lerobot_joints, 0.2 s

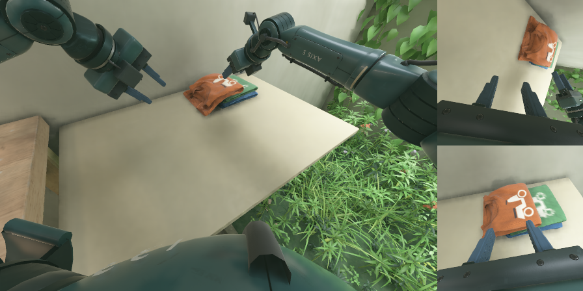R joints 95 4 -84 54 -98 50 4, 683 86 160, 56 49 -66, 71 -70 9, 58. L joints 104 72 -78 127 85 -79 -69, 445 250 192, 60 -17 -78, 61 -54 58, 44. Torso joints 270. Base. Head 12 45. Camera 109 17 380, 69 15 -71, 21 -98 0
{"right_j1.pos": 95.3, "right_j2.pos": 4.0, "right_j3.pos": -84.4, "right_j4.pos": 53.6, "right_j5.pos": -97.7, "right_j6.pos": 50.1, "right_j7.pos": 4.5, "right_grip.pos": 53, "left_j1.pos": 104.5, "left_j2.pos": 72.3, "left_j3.pos": -77.5, "left_j4.pos": 127.5, "left_j5.pos": 84.7, "left_j6.pos": -78.8, "left_j7.pos": -69.0, "left_grip.pos": 40, "t1.pos": 269.9, "forward.pos": 0.0, "left.pos": 0.0, "turn_left.pos": 0.0, "pan.pos": 12.0, "tilt.pos": 44.9}

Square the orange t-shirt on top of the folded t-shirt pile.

{"right_j1.pos": 95.4, "right_j2.pos": 6.3, "right_j3.pos": -84.8, "right_j4.pos": 56.0, "right_j5.pos": -98.6, "right_j6.pos": 50.2, "right_j7.pos": 6.3, "right_grip.pos": 53, "left_j1.pos": 104.5, "left_j2.pos": 72.3, "left_j3.pos": -77.5, "left_j4.pos": 127.5, "left_j5.pos": 84.7, "left_j6.pos": -78.8, "left_j7.pos": -69.0, "left_grip.pos": 40, "t1.pos": 269.9, "forward.pos": 0.0, "left.pos": 0.0, "turn_left.pos": 1.1, "pan.pos": 12.0, "tilt.pos": 44.9}
